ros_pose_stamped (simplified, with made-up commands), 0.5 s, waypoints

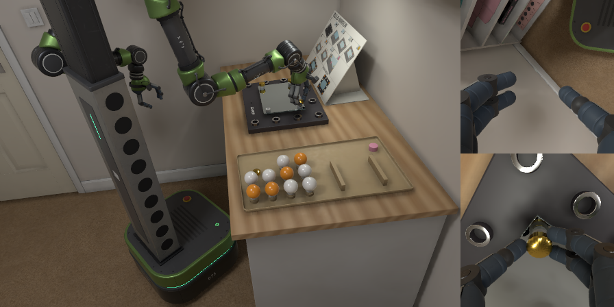R 532 -352 872, 0 0 -100, -100 -7 0, 21, tips 0 -20 145, 12 19 146, -12 19 146. L 164 220 842, 39 0 -92, -92 0 -39, 46, tips 0 32 145, 12 -31 147, -12 -30 147. Base. Camera -439 -1171 1594, 46 65 -61, 75 -65 -12
right_pose: {position: {x: 0.5321, y: -0.3515, z: 0.8721}, orientation: {x: -0.730, y: 0.684, z: 0.000, w: 0.003}}
right_gripper: {position: 0.0213}
right_thumb: {thumb_x: 0.0000, thumb_y: -0.0195, thumb_z: 0.1450}
right_index: {index_x: 0.0115, index_y: 0.0187, index_z: 0.1459}
right_middle: {middle_x: -0.0115, middle_y: 0.0190, middle_z: 0.1463}
left_pose: {position: {x: 0.1636, y: 0.2196, z: 0.8418}, orientation: {x: -0.692, y: 0.694, z: -0.141, w: 0.141}}
left_gripper: {position: 0.0456}
left_thumb: {thumb_x: 0.0000, thumb_y: 0.0321, thumb_z: 0.1455}
left_index: {index_x: 0.0115, index_y: -0.0306, index_z: 0.1466}
left_middle: {middle_x: -0.0115, middle_y: -0.0305, middle_z: 0.1468}
base: {forward: 0.0000, left: 0.0000, turn_left: 0.000}

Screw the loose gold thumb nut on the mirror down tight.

right_pose: {position: {x: 0.5326, y: -0.3510, z: 0.8719}, orientation: {x: -0.725, y: 0.688, z: -0.001, w: 0.003}}
right_gripper: {position: 0.0513}
right_thumb: {thumb_x: 0.0000, thumb_y: -0.0346, thumb_z: 0.1450}
right_index: {index_x: 0.0115, index_y: 0.0332, index_z: 0.1460}
right_middle: {middle_x: -0.0115, middle_y: 0.0338, middle_z: 0.1463}
left_pose: {position: {x: 0.1640, y: 0.2194, z: 0.8418}, orientation: {x: -0.693, y: 0.694, z: -0.141, w: 0.140}}
left_gripper: {position: 0.0457}
left_thumb: {thumb_x: 0.0000, thumb_y: 0.0328, thumb_z: 0.1459}
left_middle: {middle_x: -0.0115, middle_y: -0.0309, middle_z: 0.1465}
base: {forward: -0.0001, left: 0.0000, turn_left: 0.000}
